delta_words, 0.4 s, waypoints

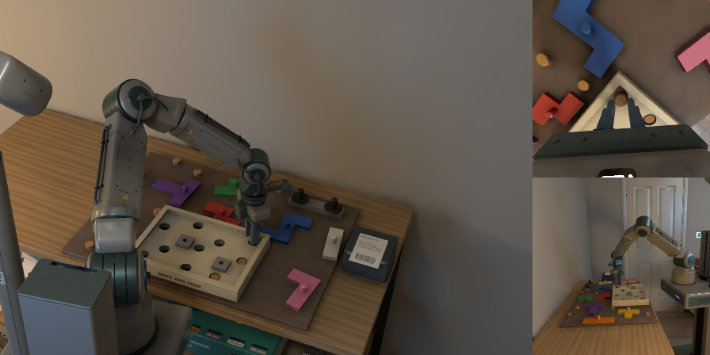R 35 1296 1494, 0 100 0, 42 0 -91, 22. Base. Camera 1363, 3 59 80, 100 -6 0

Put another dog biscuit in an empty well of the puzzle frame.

R down 11 close 4 B500500500
